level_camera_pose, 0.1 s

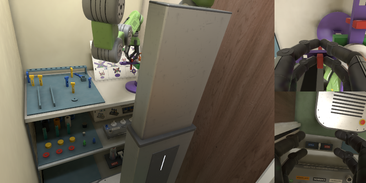R 177 804 938, 10 98 -18, -80 -3 -60, 50, tips 18 -33 147, 18 33 147, -18 33 147, -18 -33 147. L 7 399 1155, -1 100 0, 92 1 40, 0, tips 19 6 146, 18 -7 146, -18 -12 147, -18 12 147. Base. Camera 1469, 6 49 87, 99 -13 0
R544701484510598482420497440050t500500500i500500500m500500500r500500500 L502600539499600500592501540000t500500500i500500500m500500500r500500500 B500500500

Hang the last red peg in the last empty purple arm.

Rr500499500 L502601539499600500592501540000t500498499i500503499m500506498r500493498
